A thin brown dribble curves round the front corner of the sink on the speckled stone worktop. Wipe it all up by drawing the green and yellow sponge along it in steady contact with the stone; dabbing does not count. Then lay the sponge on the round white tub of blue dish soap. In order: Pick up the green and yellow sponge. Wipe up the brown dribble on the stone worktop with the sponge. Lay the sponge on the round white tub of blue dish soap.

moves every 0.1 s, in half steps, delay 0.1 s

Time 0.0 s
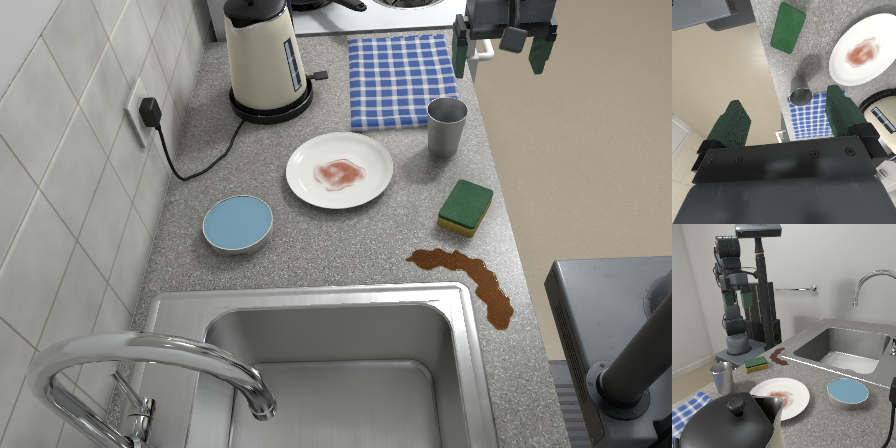C551 R549611405500600500400500500094e620580363

hold
R500510497496506501500
R498528494488514501500
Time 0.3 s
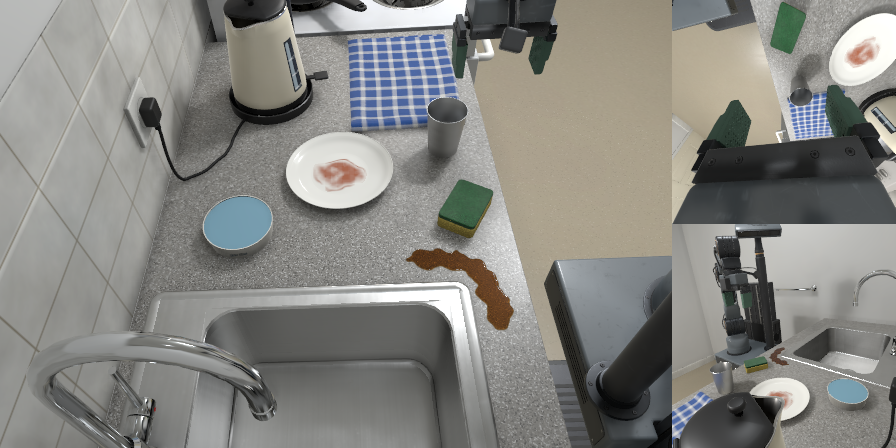C551 R549611405500600500400500500094e620580363

R497554490478524501500
R495580484472532503500
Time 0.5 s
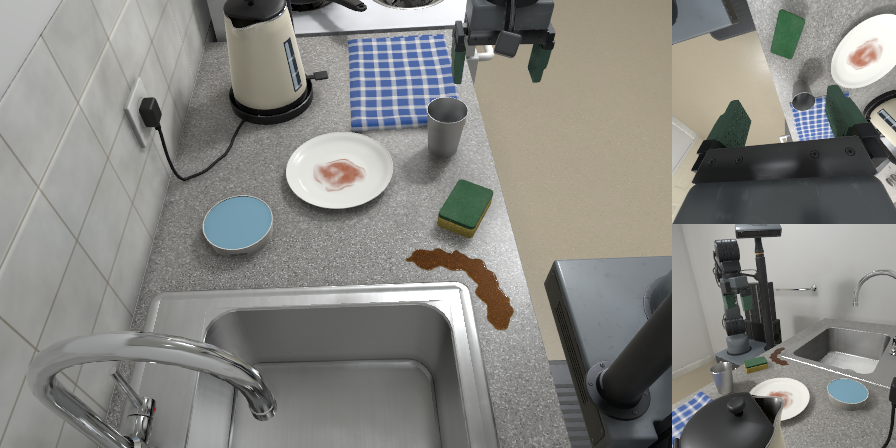C551 R549615404499600495400500506094e620580363

R494598482468538507500
R493606480466540508500
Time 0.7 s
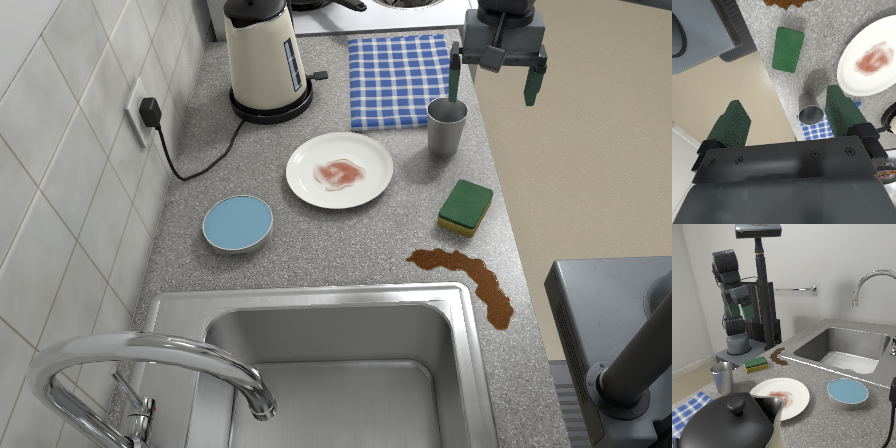C551 R549624402497599484402500519094e620580364

R492610483469538509500
R494612485473534511500
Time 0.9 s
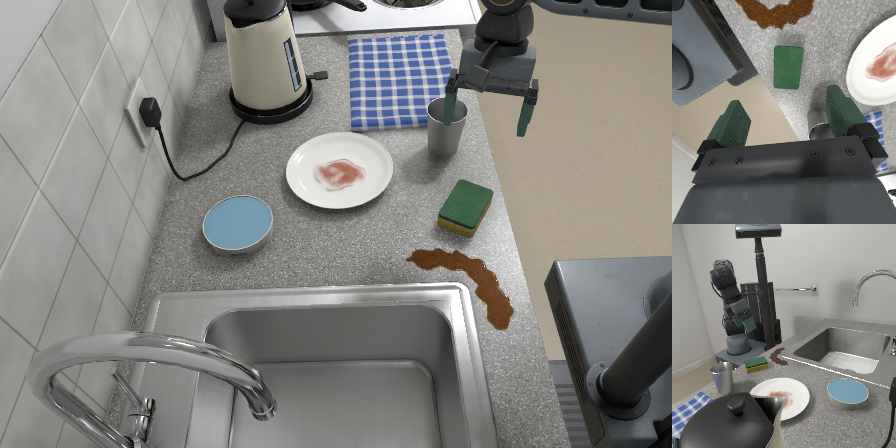C551 R548635400491596473406500533094e621580364

R495610486480528510500
R496604491484522509500
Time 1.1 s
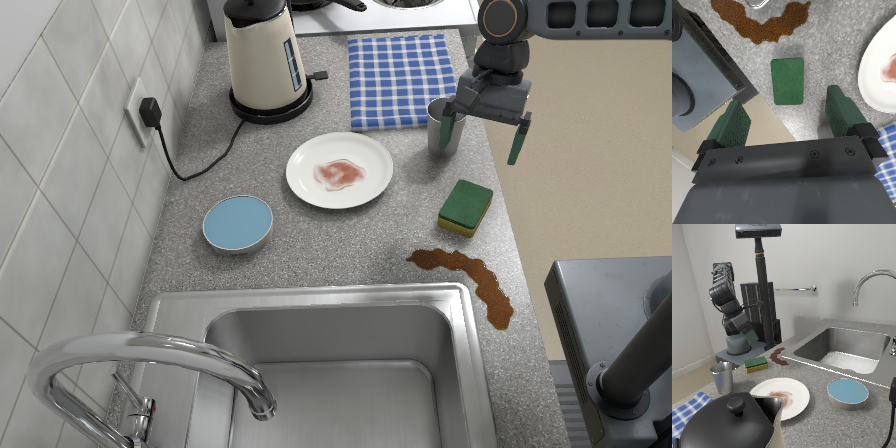C551 R547647398483592466410500544094e620580366

R497582492489514506500
R498560494492508503500
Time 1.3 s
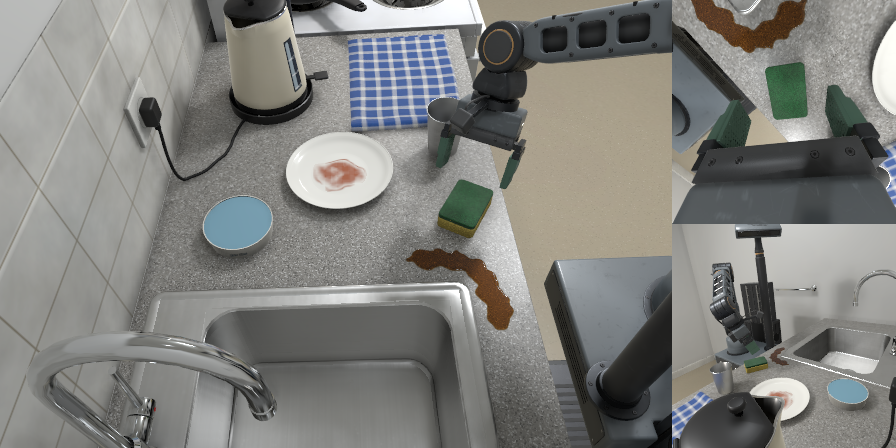C551 R546658397478590462413500550094e619581367

R500532497
R500514500
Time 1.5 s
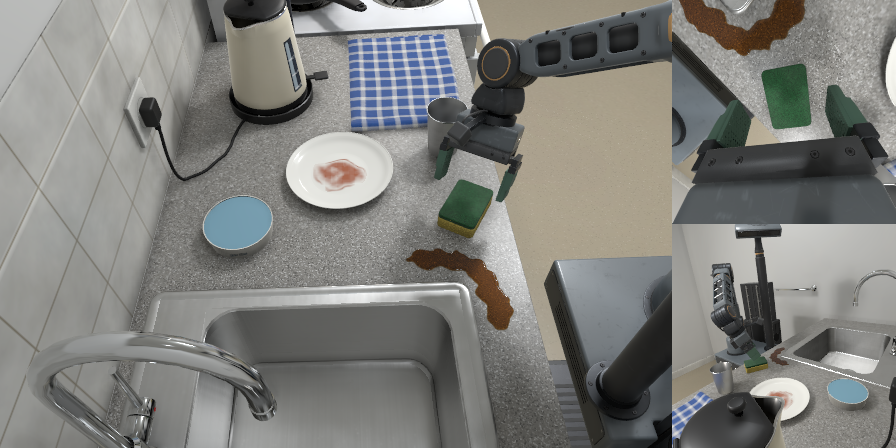C551 R546663397477589461415500552094e617581369

hold
hold
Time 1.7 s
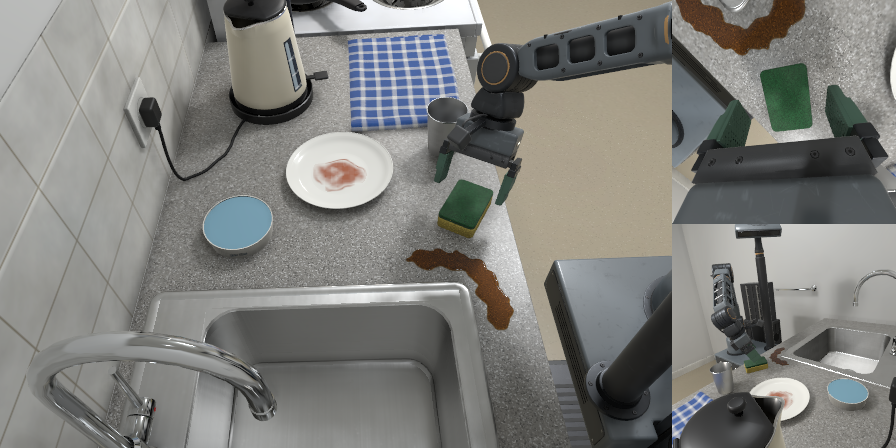C551 R546664397477589461415500552094e616581369

R500500500
R500514500
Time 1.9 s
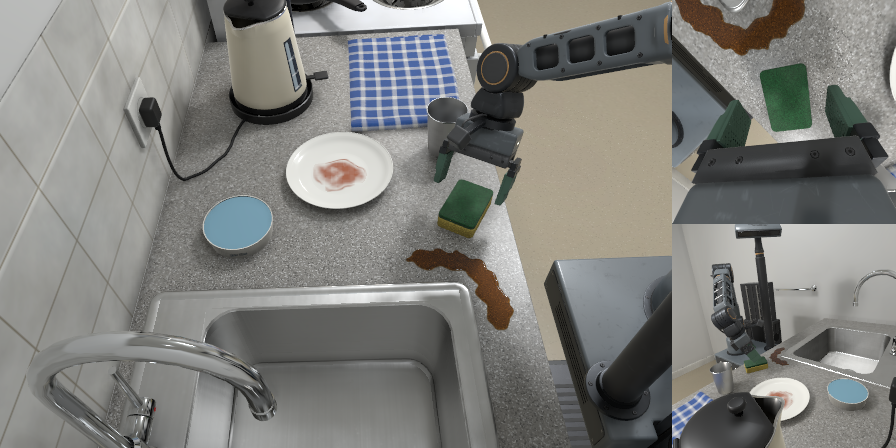C551 R546664397477589461415500552094e616581369

R498530501
R498542501
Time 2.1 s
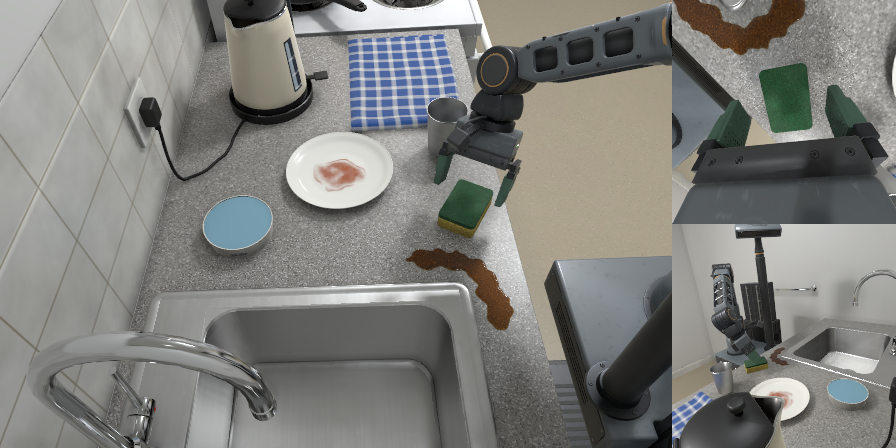C551 R546666397477589461415500552094e616582370

R497544500500500500460
R500538500500500500460
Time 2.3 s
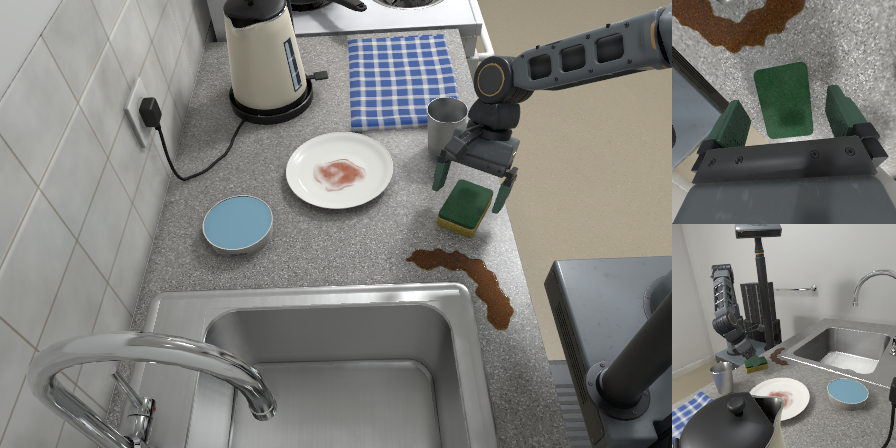C551 R546670397477589461415500552094e614582371

R500530500500500500460
R500516500
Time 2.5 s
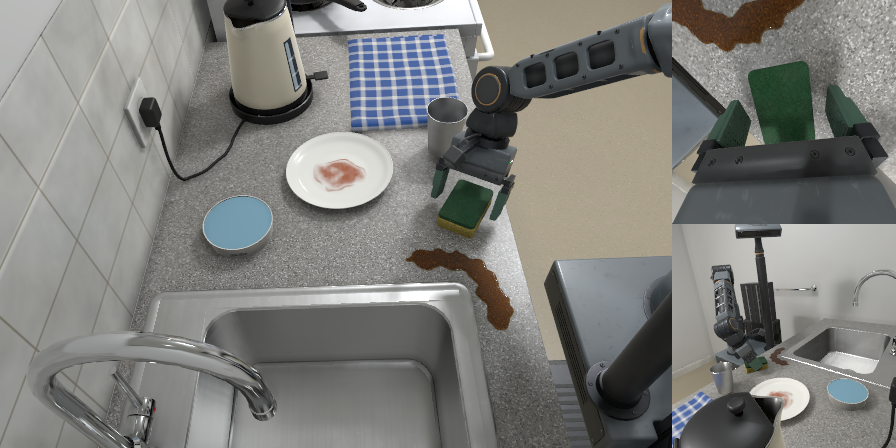C551 R546674397477589461414500552094e612583373

R500506500
R500500500501500502462
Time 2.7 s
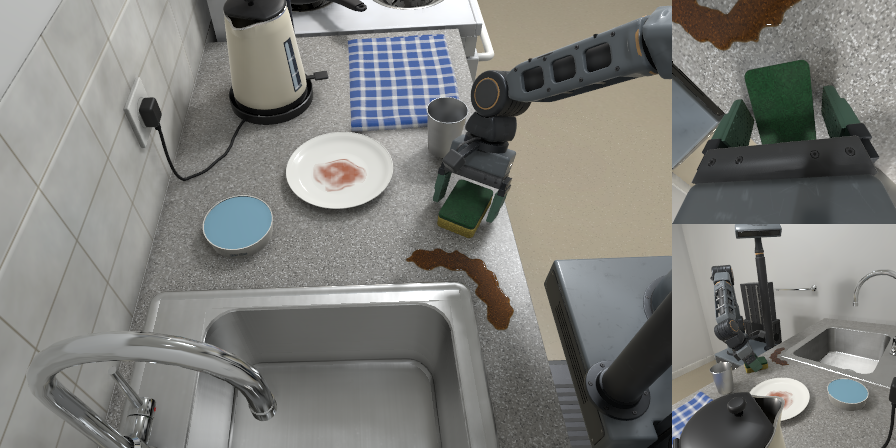C551 R545676397477589461415500552081e611584373

hold
R502500499500500500500
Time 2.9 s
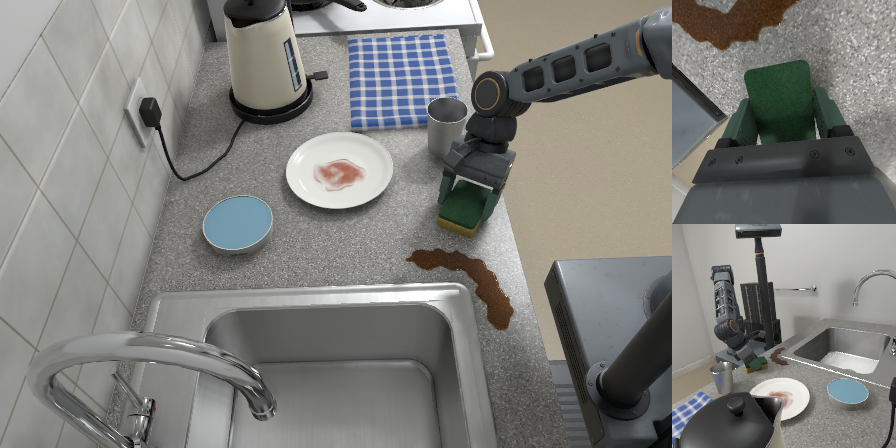C551 R545676397476589461415500552063e611584373

hold
R500502500500500500495
